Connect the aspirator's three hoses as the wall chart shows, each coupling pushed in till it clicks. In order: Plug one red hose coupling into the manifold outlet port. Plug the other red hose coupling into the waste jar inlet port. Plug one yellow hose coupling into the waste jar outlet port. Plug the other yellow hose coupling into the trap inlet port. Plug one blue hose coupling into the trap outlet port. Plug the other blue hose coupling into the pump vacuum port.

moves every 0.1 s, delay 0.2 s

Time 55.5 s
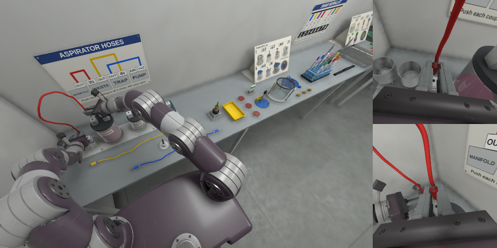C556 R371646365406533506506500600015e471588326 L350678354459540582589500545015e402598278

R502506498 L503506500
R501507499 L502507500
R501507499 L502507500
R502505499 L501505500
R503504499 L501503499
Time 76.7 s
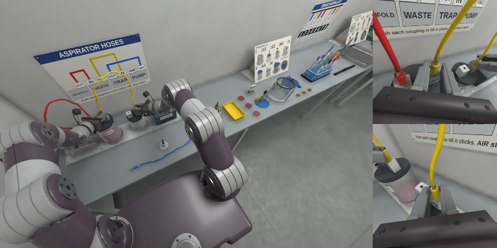C556 R423667390413539529531500595024e494587339 L386655372506540592600500494025e407576286

R520494492 L502494479499501501500
R528493488499498497500 L508496472497502503500
R535493484499497494508 L514501466494503504507
R542496481499495490500 L523507462491506506500
R546498479499493487500 L529512460489507508500
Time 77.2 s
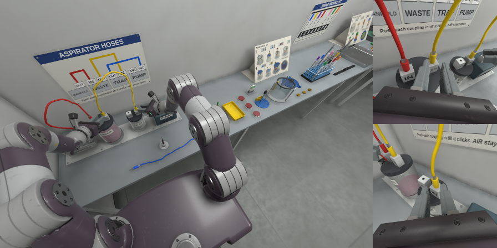C556 R433665387414543527530500595024e499582339 L388653362506542590600502493029e407571281

R548500480499493484500 L533515459487508509500
R549502482498493483500 L534517459486509509500
R550504486498492483500 L531516464485509509500
R550506490499492482500 L528516469485509510500
R550506495499493482500 L523514477485509510500
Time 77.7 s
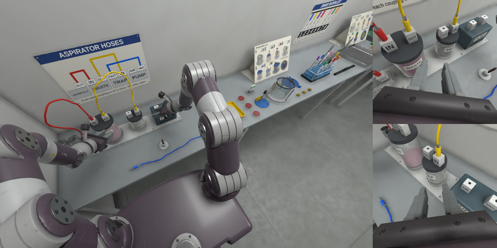C556 R457664377425563518519495598032e511567336 L403660341509561578597514478032e413562274

R550506498499494482500 L518512484485509510500
R550507499500494482500 L514511489485509510500
R549507499500494481500 L512510491486508509500
R550506499500493481500 L512510491486508509500
R550506498499493481500 L511509491486508510500
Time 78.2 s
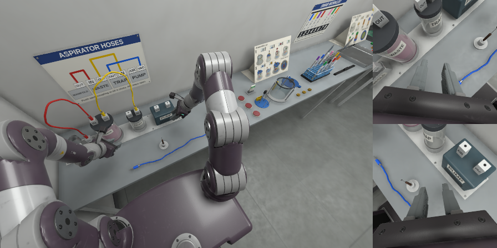C556 R483667375446583510505492600032e520560334 L412667332506581559588523459032e421557273

R551506499499494481500 L511509490485508510500
R550506499500494482500 L510509491486508510500
R548508500501494482500 L510511491486508510500
R545509500501494481500 L510512490486508510500
R541512501501493481500 L509515489486508510500
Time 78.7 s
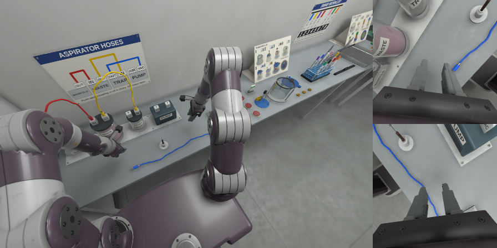C556 R508671375473596505491493599032e526557334 L417672327497593536576525440032e428555278

R537514502502493482500 L508517488486508510500
R535516503503492482500 L508518488486508510500
R534518502503492482500 L508518488486508509500
R534519502504492483500 L509518488486507509500
R535521501505492483500 L509518488486507510500
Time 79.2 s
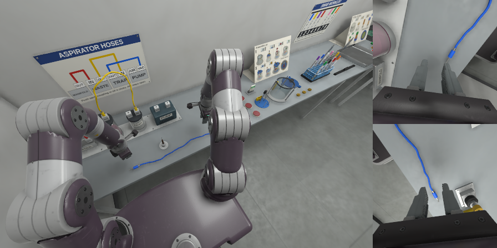C556 R528678376503600506475495597032e528559337 L422680322483598512562520424032e435558290

R536522501506492484500 L509517488487508510500
R536524501507491485500 L508518489487508509500
R530524500507492487500 L507519491489506507500
R523524499506494490500 L505520493491504506500
R514522500504497494500 L503520495494503504500
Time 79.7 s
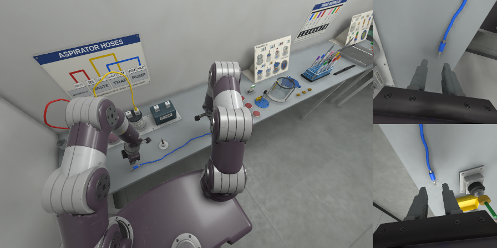C556 R547691377527595517460495591032e530570339 L426690316467594491548509413032e444568300

R507519500502498496500e501521504 L501518497497502502500
R502513500 L500513498
R500508500 L499508499
L500504498
L500501498
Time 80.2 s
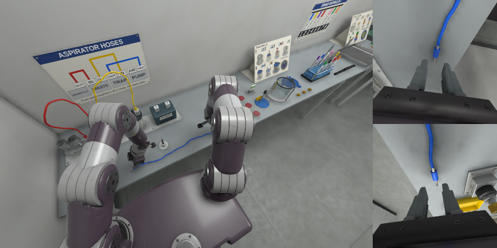C556 R552701377534591522455495589032e532582339 L427699315461591485544504410032e448579306

hold
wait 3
L499500499
R499499498
hold
L499499499
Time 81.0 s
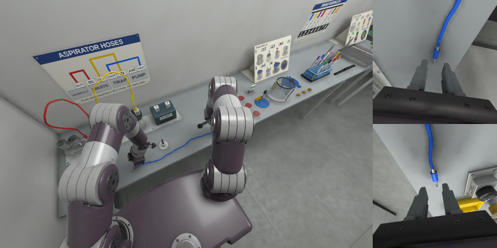C556 R552701377534591522455495589032e532583339 L427700315462591486544505410032e448580306

hold
hold
R499504499500500500493 L499505498500500500493
R499510500 L499511498
R498517501 L498517498
R498520502501499500500 L498521498
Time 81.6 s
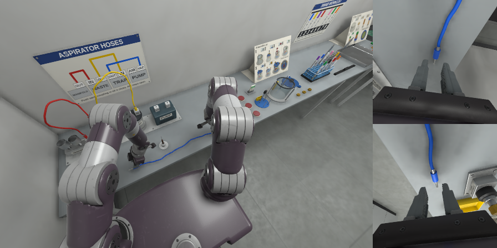C556 R552702377534591522455495589027e532584339 L427701315462591486544505410025e448581307

R498520501 L498520499501499500500
R499516500 L498516498
R499511499 L499511498
R499506499 L500507499
R499502499 L500503499
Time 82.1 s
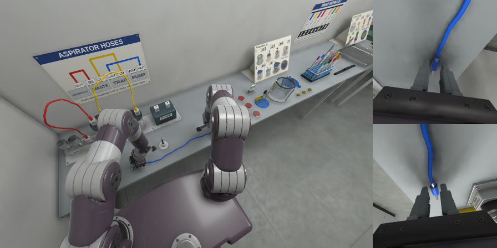C556 R551712378534591523455495589025e531594341 L426710315462591485545505411025e447590309

hold
hold
hold
R499501499500500500475 L500500500500500500475
hold
hold
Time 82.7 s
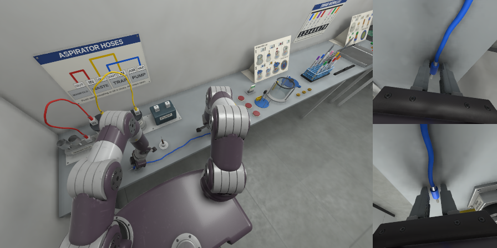C556 R551714378534591523454495589025e531595342 L426712315462591486545505411025e447592310

R500501501
hold
hold
R500497500 L499496499
R500492500501500501500 L500491498
R501482498501501501500 L501482497501500500500
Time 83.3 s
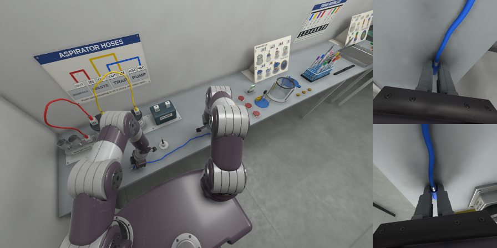C556 R551714378535591522454496589015e531595342 L426712316462591486545505411015e448592310

R502473494500502501500 L503474495
R503463491500505503500 L505465493502500499500
R504456489500508504500 L508458490503500498500
R505451486500510506500 L511453488504500497500
R506449484500512507500 L513451486504500496500
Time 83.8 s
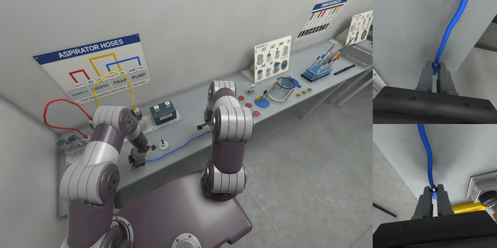C556 R552703377533592522457493590015e532585338 L427702314462592488545507411015e449581306

R506447483500514508500 L514449485505500496500
R506447483499514508500 L514450485505500496500
R504449484500514508500 L514451486505499496500
R500453484500514509500 L513455488506498495500
R493459485501513510500 L511464491507496494500
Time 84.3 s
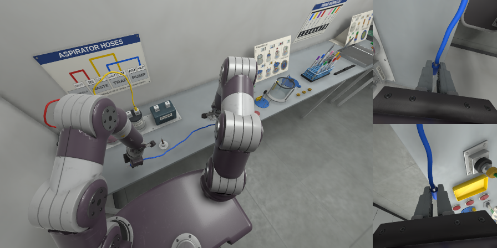C556 R555677370525595517479488597015e537559330 L434676308468595497545513411015e451555290

R484466486502512512500 L509474495508495492500
R476474488503511514500 L508484499509492491500
R469481489503510516500 L506491503510490490500
R465484489504510516500 L505495505510489489500
R464484490505510516500 L505496504511489489500
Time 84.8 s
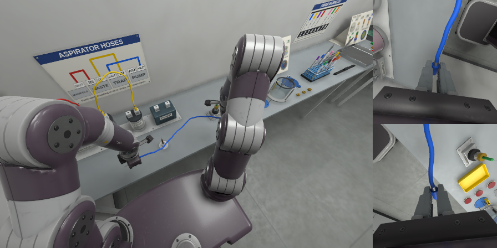C556 R550657364510598517504483598015e537541317 L440659304479597509553519418015e449540272

R464483490505510517500 L505496504511489489500
R464482490505510517500 L505496504512489489500
R464482490505510517500 L505496504512490489500
R464483491505510516500 L505495505511490489500
R463486496505509517500 L503495511511490489500
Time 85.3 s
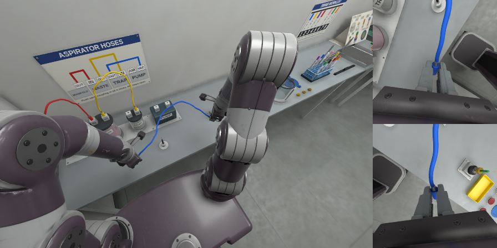C556 R533649359487596525528479594015e534536305 L443658307495597525573521435015e445539264

R461490503505509517500 L499495519512490489500
R459497513505508518500 L495494531513492489500
R457503521505507518500 L491493541513494489500
R455507529506506518500 L488494549514495489500
R454509533506506518500 L486493554515495488500
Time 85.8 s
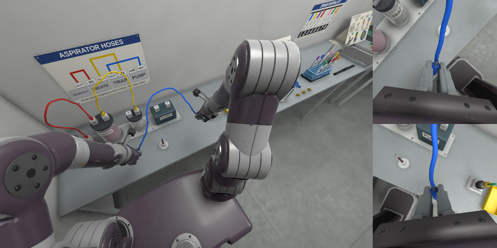C556 R513644360466587537549483586015e531536300 L444656317508589545587516453015e442543260

R454510533506506518500 L485493555515494488500e483515532
R454510533506506518500 L485492555515494489500
R455510533506507518500e484529532 L486492555515495489500
R456510532507506518500 L486492554515495489500
R457512532508505517500 L486495550516495490500
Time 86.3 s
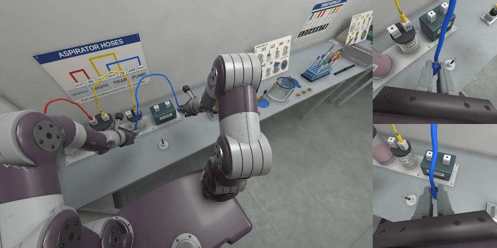C556 R490649375446570548562494578015e526549312 L438652344520572566593507465015e434550274

R460515530509504515500 L486498544516495492500
R466517526510503512500 L487501536516495494500
R473517521510502509500 L489503527514496496500
R481513514508501507500 L493504516510497498500
R488509508506500504500 L496503508507498500500
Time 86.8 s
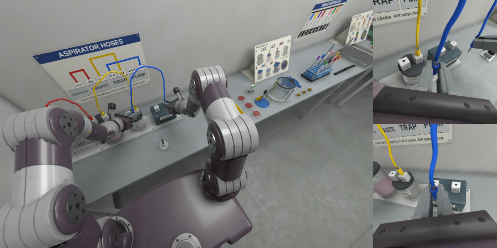C556 R468657392435547560568502573015e516568327 L431651369524548584596499473015e428563287

R494504503 L499502503
Re502511493
L500499499
hold
hold
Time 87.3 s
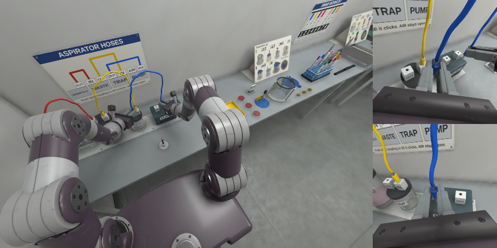C556 R462662396432537564569500573015e512578331 L429653374522539590597500476015e426570291

Re501505497
hold
L501499499
hold
L501499499
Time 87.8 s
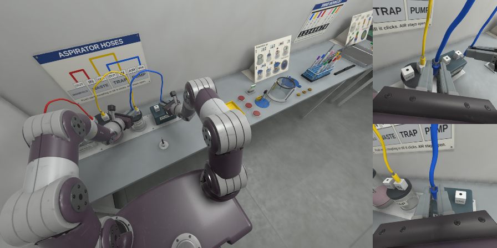C556 R462662396432537564569500573015e512578330 L429653374522539590597500476015e426570291

hold
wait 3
R502497502 L495497502
R504495507 L489495505
R507493515 L481494510
R509493522500500499500 L474494515501499500500
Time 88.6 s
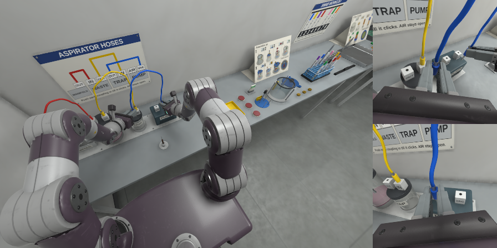C556 R463662397432537564569500573015e513578330 L428652375522539590597500476015e426570291

R511496526499500499500 L471497516
R511500526499500499500 L473501515
R511506523 L478506512
R509510519500501499500 L483509508
R506509514500501499500 L489508504
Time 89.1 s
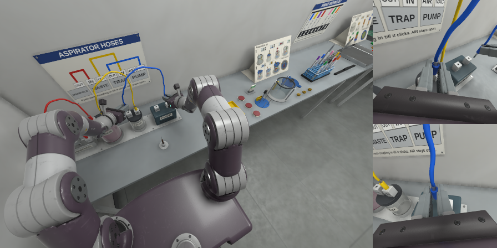C556 R467660408432539563568501573015e516579335 L416651383522538590597500477015e419574293

R504505508 L494505502
R502502502500500499500 L497502500
R501500499
hold
hold
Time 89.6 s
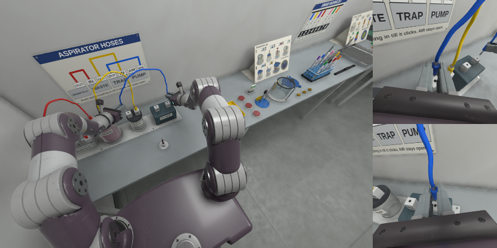C556 R470664415433540563569500573015e518584339 L411655386521538590597500477015e416579295

R498500498 L503500499
R497502496 L505501499
R496504495 L507502498
R495505495 L508503498
R497506496 L506505499
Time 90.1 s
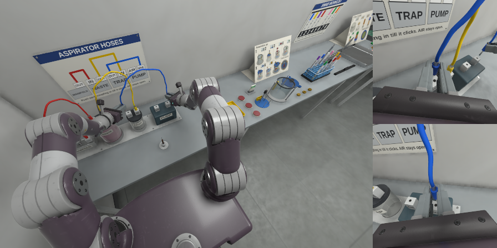C556 R469665415433540563569500573015e517585339 L411655386521538590597500477015e416579295

R499506497 L502507499
R500507499 L500508498
R499507499 L500507498
R500505499 L500506498
R500503499 L500504499
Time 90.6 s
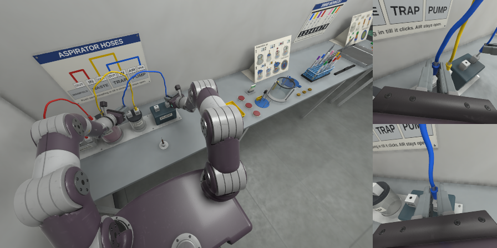C556 R468669414433540563569500573015e516588339 L413659386521538590597500477015e417581296

hold
hold
hold
R500502499 L501502499
R500504499 L501505499
R500508499 L500508499
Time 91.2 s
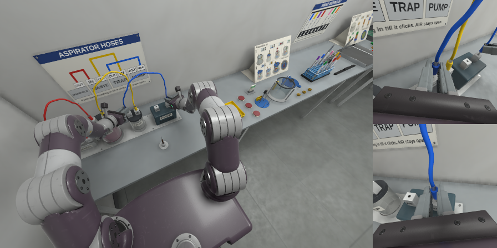C556 R468670414433540563569500573015e516589340 L413661386521538590597500477015e417583297

R500511499 L500511499
R500513500499500500500 L500514499
R500513499 L501514498
R500517499 L501518499498500500500
R499521499 L501522499
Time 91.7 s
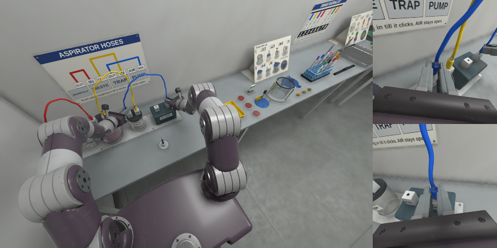C556 R468673415433538563568500573015e516592342 L413663387521536591597501477015e416586299

R499522499 L501524499
R500517499 L501522498
R500514499
hold
hold
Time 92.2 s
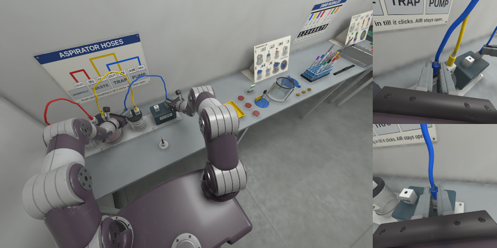C556 R467676416432536564568499573015e515596343 L413666388521534592597501477015e415590300

hold
R500507499 L501508498
R500502499 L501503498
R500501499 L500501498
R500501498498500498510 L500501498497500500510
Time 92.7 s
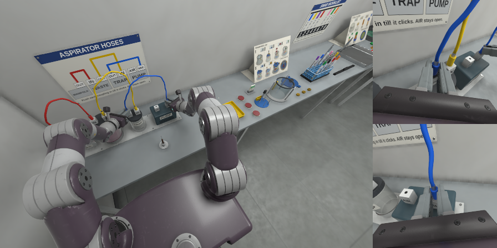C556 R468676416432537564568500573015e515596343 L413666388521534591597501477015e415590300

hold
hold
hold
R501498498 L501498497
R503497497 L500498495
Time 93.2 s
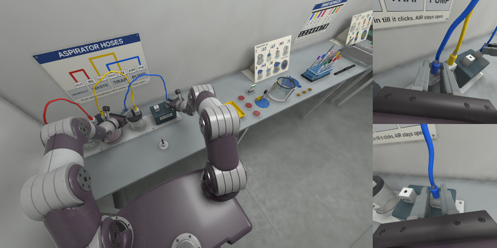C556 R468676414433540563568500573025e516594341 L413666386522538590597500477025e416588298

R505497495 L499497493
R508495491 L498495488
R512493486 L497493483
R516490481 L498490476
R518487477500500501525e512488484 L500487471501500500525e498492494
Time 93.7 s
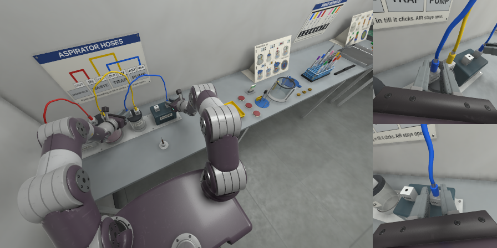C556 R470675412433540563569500573025e517592340 L413665383521538590597500477025e416586296

R519483472e513485478 L505484467e500478485
R520482469e513481476 L508482465e504476480
R519482470e512482474 L510481466e508480475
R516484473 L510484470
R511487480 L508487478
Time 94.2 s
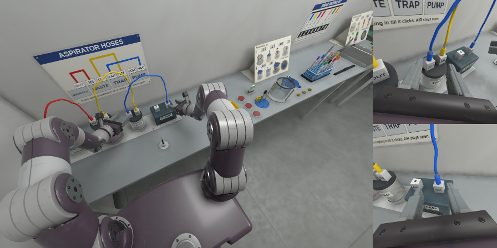C556 R480668400433540563569500573050e523584331 L414659368521537590597500477050e416576289

R506491487 L505491487
R502497494 L502497494
R501499498
hold
hold
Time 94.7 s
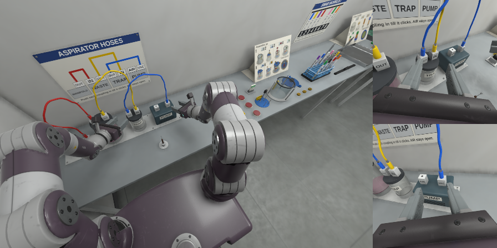C556 R484661391433540563569500573050e526576324 L417652359521537590597500477050e419569281

hold
hold
hold
R501499499 L500498498
hold
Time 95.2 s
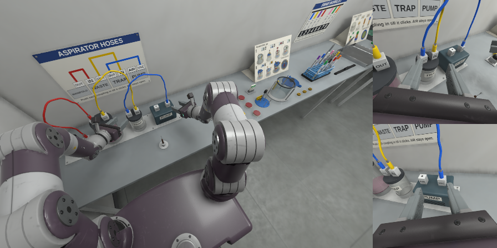C556 R485661391433540563569501573050e527576324 L417652359521537590597500477050e419569280

hold
hold
hold
hold
hold
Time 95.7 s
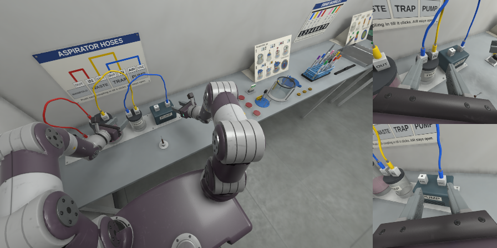C556 R485661391433540563569501573050e527576324 L417652358521537590597500477050e419568280

hold
hold
hold
hold
hold
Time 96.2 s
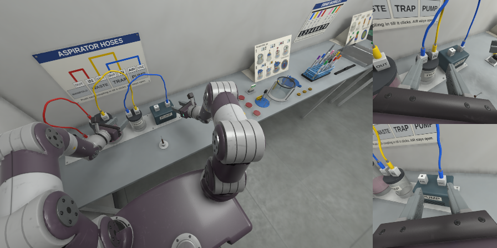C556 R485661391433540563569501573050e527576324 L417652358521537590597500477050e419568280

done
